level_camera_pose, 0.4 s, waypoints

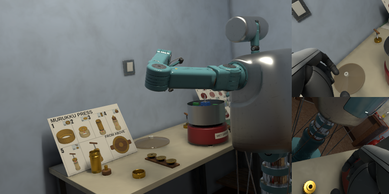R 498 435 1751, 0 100 -1, -32 0 -95, 26, tips 16 18 106, 16 75 108, 6 44 74. L 93 202 1518, 23 97 11, 44 0 -90, 25, tips 16 -19 106, 16 -75 108, 6 -43 74. Base. Camera 528, -1 14 99, 100 10 0
R624609688500600499468500405026t500500500i500500500m500500500 L523550629523597511544500410025t500500500i500500500m500500500 B500500500

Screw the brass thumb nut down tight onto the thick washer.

R630627687500600500468500405027t501499500
